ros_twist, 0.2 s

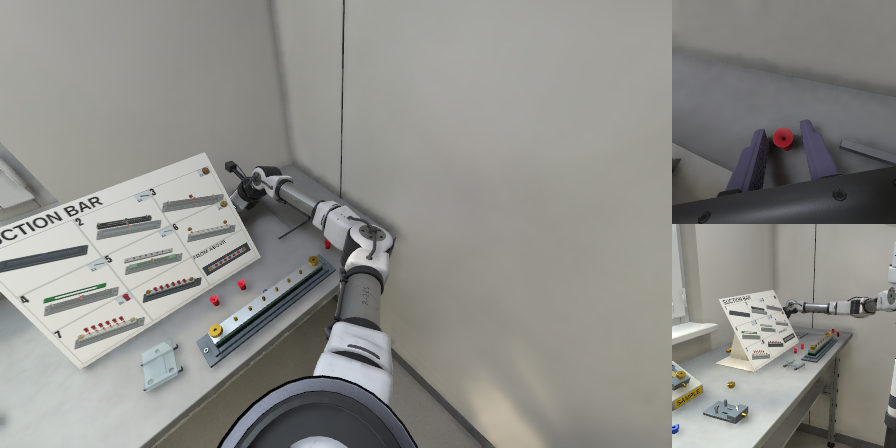R 938 232 22, 33 69 -64, 90 -43 0, 33. Base. Head -9 46. Camera 250 -13 598, 69 -11 -72, -16 -99 0

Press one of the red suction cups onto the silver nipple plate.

twist: {linear: {x: 0.000, y: 0.000, z: 0.000}, angular: {x: 0.00, y: 0.00, z: 0.00}}
gripper: {position: 0.000}
cmd_vel: {linear: {x: 0.000, y: 0.000}, angular: {z: 0.00}}
head: {pan: 0.00, tilt: 0.00}
